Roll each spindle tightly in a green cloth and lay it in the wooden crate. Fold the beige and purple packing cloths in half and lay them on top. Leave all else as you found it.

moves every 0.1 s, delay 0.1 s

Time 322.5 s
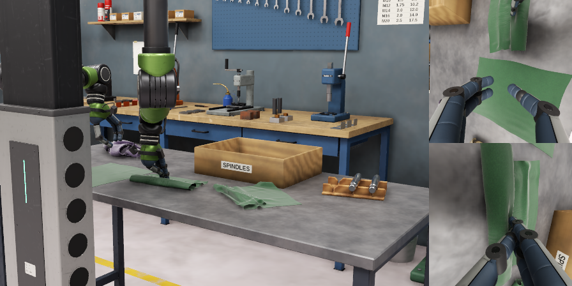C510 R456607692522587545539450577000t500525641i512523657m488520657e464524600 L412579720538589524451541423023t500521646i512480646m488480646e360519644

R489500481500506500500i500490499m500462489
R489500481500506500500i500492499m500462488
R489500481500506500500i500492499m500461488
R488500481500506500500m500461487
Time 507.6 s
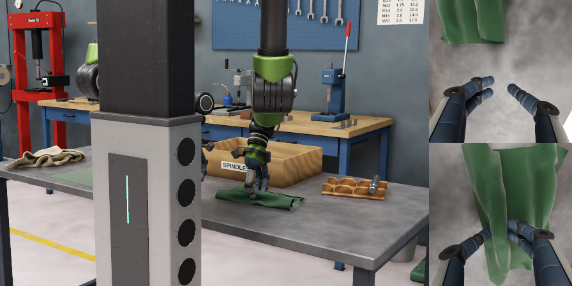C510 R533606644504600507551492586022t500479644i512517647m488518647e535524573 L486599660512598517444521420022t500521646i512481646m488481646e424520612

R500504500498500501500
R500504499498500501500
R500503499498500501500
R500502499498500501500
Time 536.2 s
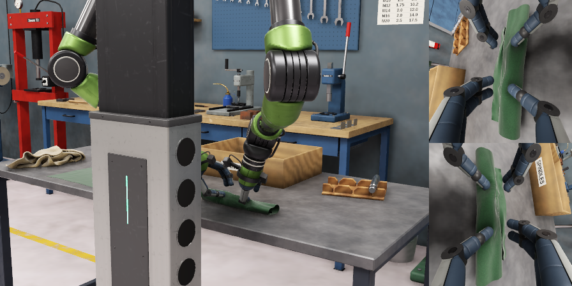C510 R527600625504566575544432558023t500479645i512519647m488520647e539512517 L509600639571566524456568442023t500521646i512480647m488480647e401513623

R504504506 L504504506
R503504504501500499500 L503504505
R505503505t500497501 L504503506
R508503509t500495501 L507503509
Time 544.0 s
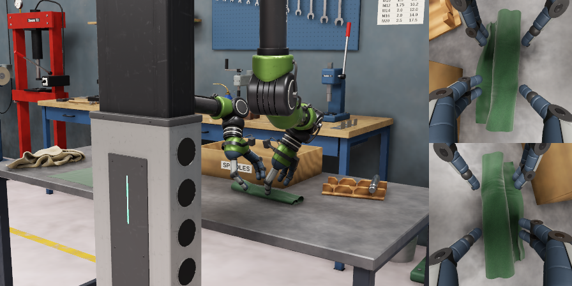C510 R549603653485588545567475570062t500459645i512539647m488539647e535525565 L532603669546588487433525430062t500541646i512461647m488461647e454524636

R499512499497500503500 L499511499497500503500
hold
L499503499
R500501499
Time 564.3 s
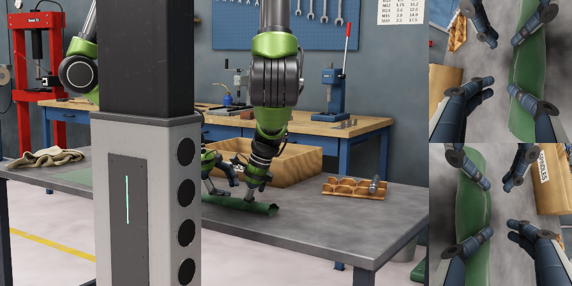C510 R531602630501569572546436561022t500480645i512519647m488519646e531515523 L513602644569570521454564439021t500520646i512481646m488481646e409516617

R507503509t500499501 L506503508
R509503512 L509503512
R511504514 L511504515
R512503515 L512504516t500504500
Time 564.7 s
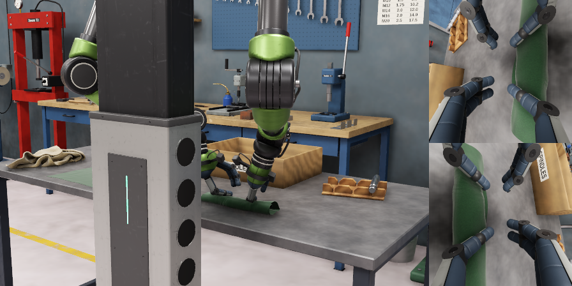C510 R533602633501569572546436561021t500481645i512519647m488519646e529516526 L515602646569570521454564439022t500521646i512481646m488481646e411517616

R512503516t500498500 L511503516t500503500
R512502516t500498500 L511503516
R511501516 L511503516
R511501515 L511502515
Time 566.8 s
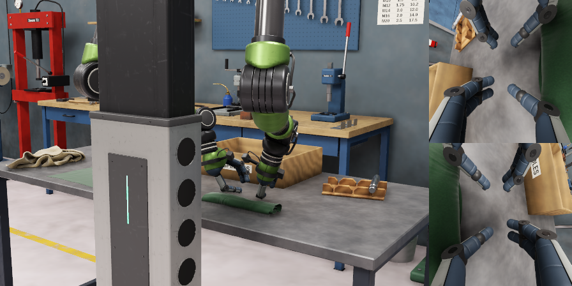C510 R540601642503567574545433559023t500479646i512519647m488519646e527519534 L522601656570567523455567441022t500521645i512481646m488481646e420520616

R484490479 L484490479
R481498476 L482497476
R482504476 L482503476
R487509483 L486510482
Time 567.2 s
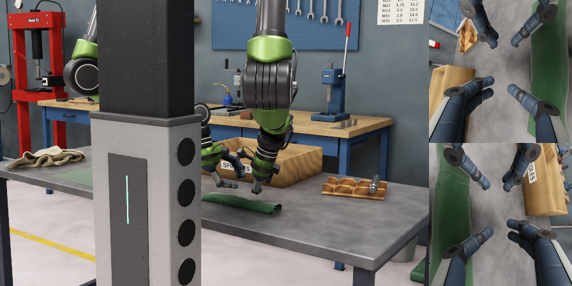C510 R536597637504567575544432559023t500479646i512519647m488519646e528516526 L518597650571567524456568442022t500521645i512481647m488481646e412517616

R492513489 L492514490
R497513496 L497514496
R499511499 L499511499
R500507500 L500506500
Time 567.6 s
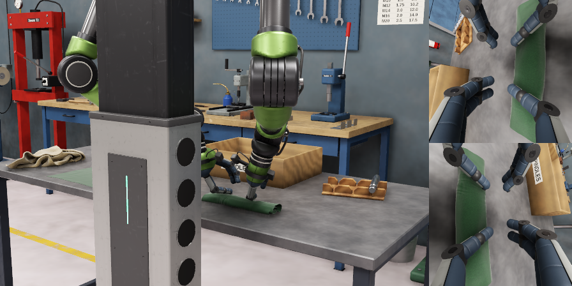C510 R532600632504566575544432558023t500479646i512519647m488519646e531515523 L514601646571566524456568442022t500521645i512481647m488481646e409516617

hold
hold
Rt500497501 L500502500t500504501
Rt500496501
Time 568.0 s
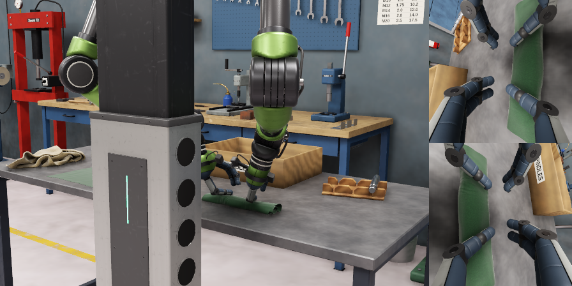C510 R532602632503566575544432558020t500482645i512519647m488519646e531515524 L514602646571567524456568441019t500518645i512481647m488481646e409516617

Lt500505502
Rt500495501
Rt500494501 Lt500506502
R501502501 L501502501t500506502
R503502503t500494501 L502503503
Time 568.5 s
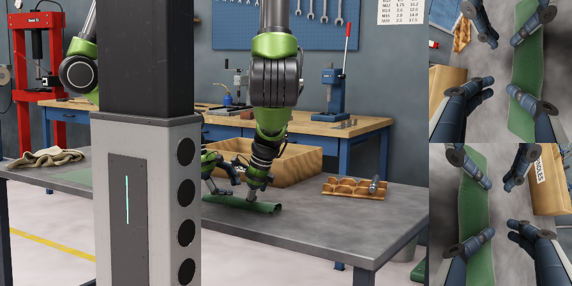C510 R532602632503567575544432559020t500482645i512519647m488519646e531515524 L514602646571567523456568441020t500518645i512481647m488481646e409516617

R505503506t500494501 L504503506t500507501
R508504510t500494501 L507504510
R510504512t500494502 L509504513t500507501
R511504514t500494502 L510505515
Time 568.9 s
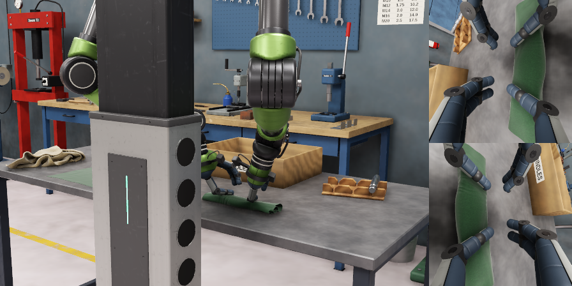C510 R533602634503567575544432559022t500480645i512519647m488519646e530516525 L515602647571567523456568441021t500519645i512481647m488481646e411516617

R512504514 L511505515
R512504514t500495501 L510505515
R510504513 L509505514
R508504511 L508505511
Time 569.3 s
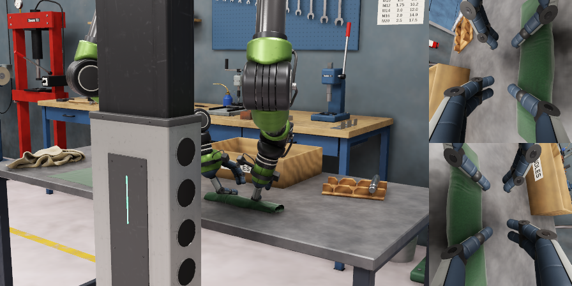C510 R537602638503567574545433559024t500478646i512519647m488519646e528518530 L519602652571567523455567441023t500521646i512481647m488481646e416518616

R506504507t500497500 L505504508
Rt500499500
hold
R500502500t500499500 Lt500503501
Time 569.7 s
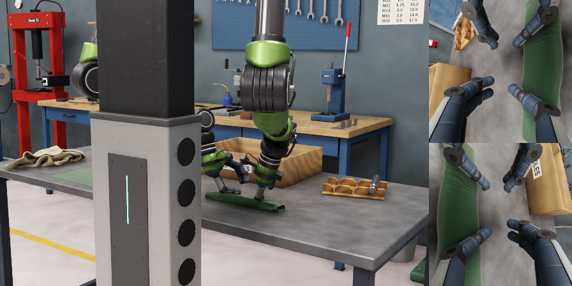C510 R539603641503567574545433559025t500477646i512519647m488519646e528519533 L521602655570567523455567441024t500522646i512481647m488481646e419519617

Rt500501500
hold
R500501500 Lt500502500
R500497500 L499498500t500501500
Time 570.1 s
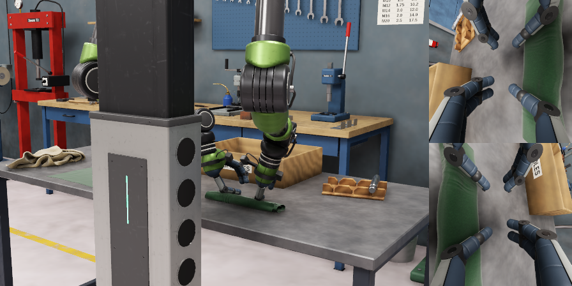C510 R539603641503567574545433559024t500478646i512519647m488519646e528519533 L521602655570567523455567441024t500522646i512481647m488481646e419519617

R500491499 L499492500
R499485498t500501500 L498486498t500501500
R497481495 L497482495t500499499
R493484491 L493484490t500498499
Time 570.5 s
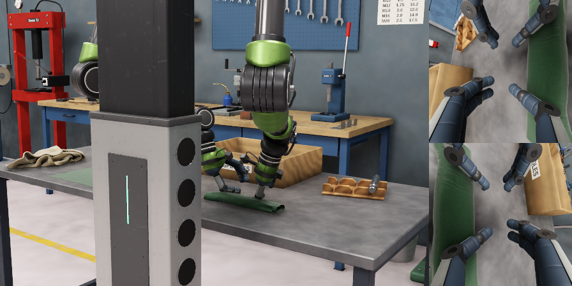C510 R539602641503567574544432559024t500478646i512519647m488519646e527519532 L521601655570567523455567441024t500523646i512481647m488481646e418519616

R489490486 L490490486
R488497484 L488497484
R488503485 L488503485t500499500
R492509489 L491510489
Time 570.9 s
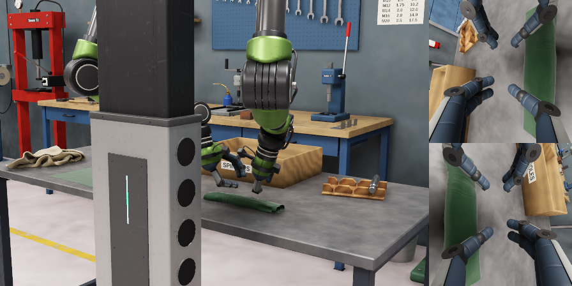C510 R537597637504567575544432559023t500479646i512519647m488519646e528517527 L518597651571567524456568442023t500521645i512481647m488481646e413517616

R495513494 L495514494
R498514497 L498514498
R499512499 L500511500
R501507502 L502507502
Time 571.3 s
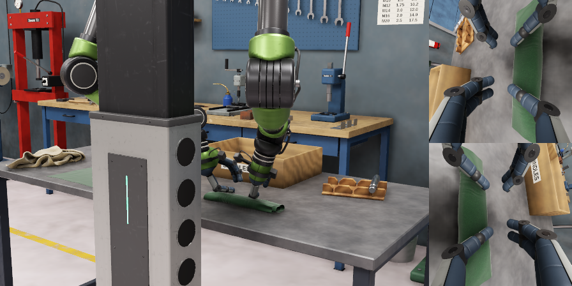C510 R534600635504566575544432558023t500479646i512519647m488519646e529516525 L516600648571566524456568442022t500521645i512481647m488481646e411517616

R503504504 L503504504
R507503508t500498500 L506504508t500503501
R510503512 L508504512t500504501
R511504515t500496500 L510504514t500505502
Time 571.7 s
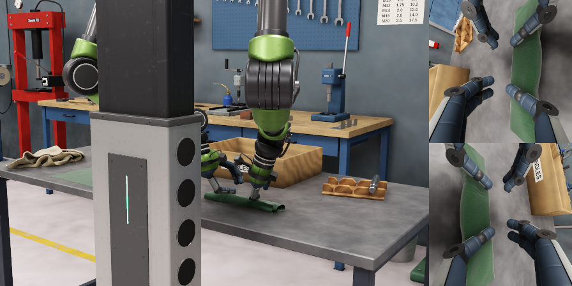C510 R535602635503566575544432558020t500482645i512519647m488519646e529517527 L517601649571566524456568442019t500517644i512481647m488481646e413517616

R512504515t500496501 L511504516t500506502
R512504515t500495501 L511504516
R512504515 L511505516t500506502
R512504515t500495501 L511505515t500506501
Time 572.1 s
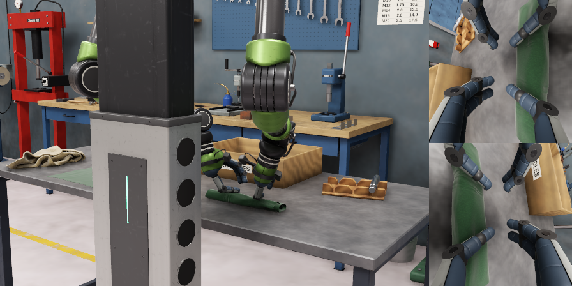C510 R539602640503567575544432559020t500482645i512519647m488519646e528519532 L520602654571567523456568441020t500518645i512481647m488481646e418519616

R511503514t500495501 L511504514t500506501
R510503512 L509504512t500506501
R508503509t500496501 L507504509
R505503506t500497501 L504503506
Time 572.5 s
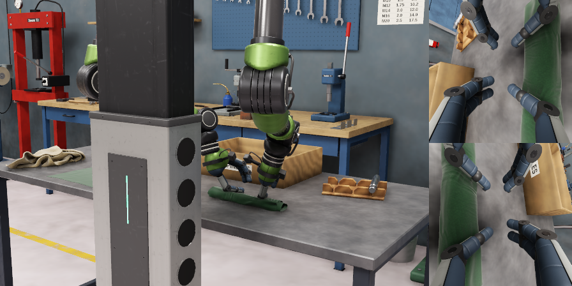C510 R542602644503567574544433559023t500479645i512519647m488519646e527520537 L524602658571567523455567441022t500521646i512481647m488481646e423521617

hold
Rt500498501 Lt500502500
Rt500499500
Rt500500501 Lt500501500
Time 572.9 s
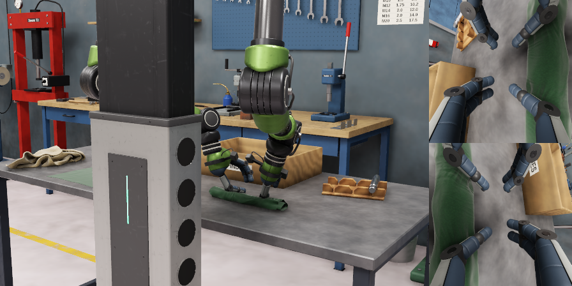C510 R543603647503567574545433559025t500477646i512519647m488519646e528521539 L525603660570567523455567441024t500523646i512481647m488481646e425521618

Rt500501500 Lt500501500
R500499499 L499500500t500500499
R500494499t500500499 L499494500
R499488498t500500499 L498488498
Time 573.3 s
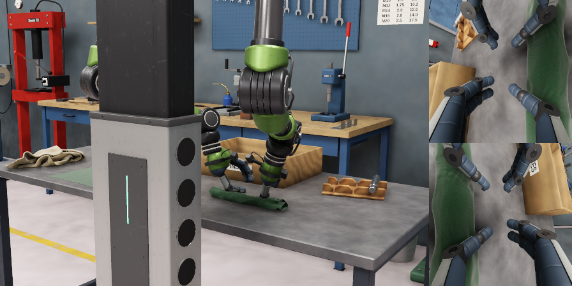C510 R543603647503567574545433559023t500479646i512519647m488519646e528521539 L525603660570567523455567441024t500522646i512481647m488481646e425521618

R497482496 L497482496t500499500
R493481492t500501500 L493482491
R489486486 L489486486
R486494481 L486494482t500499500
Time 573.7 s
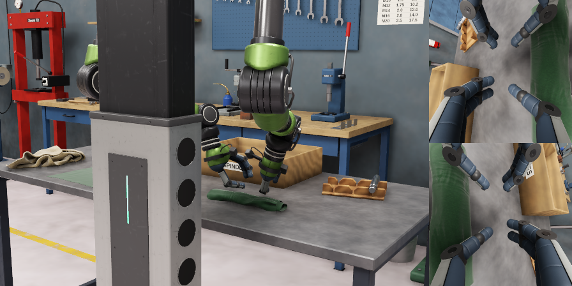C510 R543598646503567575544432559023t500479646i512519647m488519646e527520536 L524598659571567523455568441023t500522645i512481647m488481646e422520617

R485501480 L485500480
R488507483 L488507483
R492512489 L492512489
R496514495 L496514495
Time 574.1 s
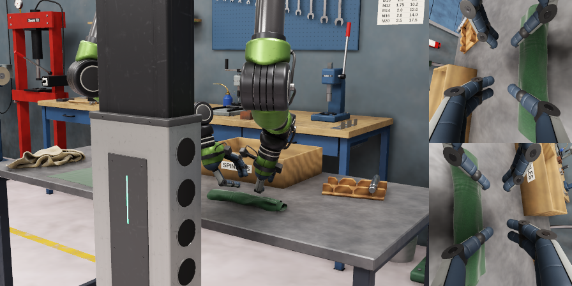C510 R538597640504566575544432559023t500479646i512519647m488519646e527518530 L520597653571567524456568442022t500521645i512481647m488481646e416518615

R498513499 L499513498
R501509501 L501509501
R503505503 L502506503
R505504506 L504504507
